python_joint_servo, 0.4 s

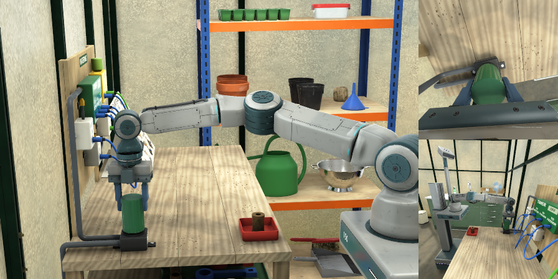R joints 44 76 71 52 -68 85 -77, 701 -242 117, -1 -1 -100, -99 14 1, 57. Torso joints 553. Base. Camera 577 1207 650, -6 -97 -24, -100 6 -2
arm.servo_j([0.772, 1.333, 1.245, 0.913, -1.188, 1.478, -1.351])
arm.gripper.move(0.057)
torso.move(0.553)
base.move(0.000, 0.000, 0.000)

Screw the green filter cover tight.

arm.servo_j([0.758, 1.294, 1.155, 0.921, -1.110, 1.431, -0.472])
arm.gripper.move(0.047)
base.move(0.000, 0.000, 0.001)
